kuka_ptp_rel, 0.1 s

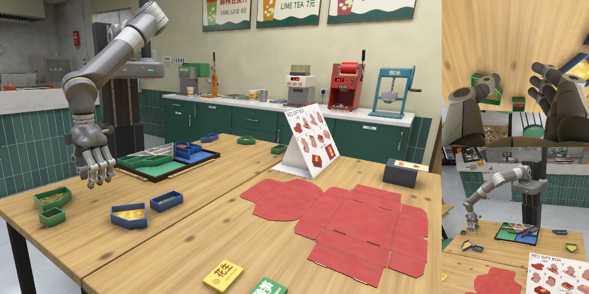R joints -4 80 -50 84 58 61 -111, 592 -286 92, 2 2 -100, 92 38 3, 61, tips 0 -44 176, 30 41 179, 0 41 178, -30 41 178. Torso joints 976. Base. Camera 1525 -423 448, -79 55 -28, 56 83 2

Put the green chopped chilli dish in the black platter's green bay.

PTP_REL {A1 2.85, A2 2.47, A3 -1.41, A4 -6.38, A5 -1.85, A6 2.81, A7 1.47}
GRIP(61.4)
